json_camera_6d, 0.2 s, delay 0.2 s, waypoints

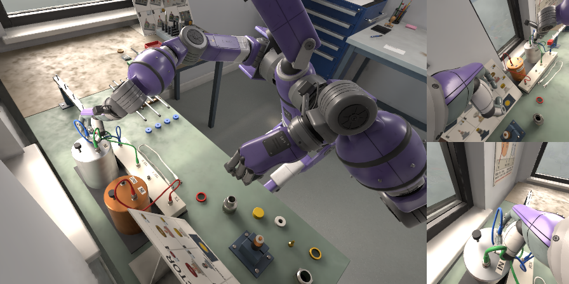R -381 -6 731, -37 84 39, -77 -51 37, 2, tips 16 34 106, 19 58 109, 6 44 64, -10 41 57. L 72 64 506, -15 58 80, 94 -17 30, 13, tips 17 -27 106, 17 -67 107, 7 -44 74, -10 -40 66. Base. Camera 720, 11 -68 -73
{"right": {"position": [-0.381, -0.006, 0.731], "rotation": [-0.512, 0.164, -0.843, -0.774, -0.514, 0.370], "gripper": 0.002, "thumb": [0.016, 0.034, 0.106], "index": [0.019, 0.058, 0.109], "middle": [0.006, 0.044, 0.064], "ring": [-0.010, 0.041, 0.057]}, "left": {"position": [0.072, 0.064, 0.506], "rotation": [-0.308, -0.800, 0.515, 0.939, -0.170, 0.299], "gripper": 0.013, "thumb": [0.017, -0.027, 0.106], "index": [0.017, -0.067, 0.107], "middle": [0.007, -0.044, 0.074], "ring": [-0.010, -0.040, 0.066]}, "base": [0.000, 0.000, 0.000]}

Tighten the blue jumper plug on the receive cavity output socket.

{"right": {"position": [-0.381, -0.004, 0.734], "rotation": [-0.582, 0.127, -0.803, -0.709, -0.564, 0.424], "gripper": 0.000, "thumb": [0.020, 0.051, 0.096], "index": [0.021, 0.041, 0.098], "middle": [0.006, 0.045, 0.063], "ring": [-0.010, 0.042, 0.056]}, "left": {"position": [0.072, 0.064, 0.506], "rotation": [-0.308, -0.801, 0.514, 0.939, -0.169, 0.299], "gripper": 0.013, "thumb": [0.017, -0.028, 0.106], "index": [0.017, -0.067, 0.107], "middle": [0.007, -0.044, 0.074], "ring": [-0.010, -0.040, 0.065]}, "base": [-0.001, 0.000, 0.000]}
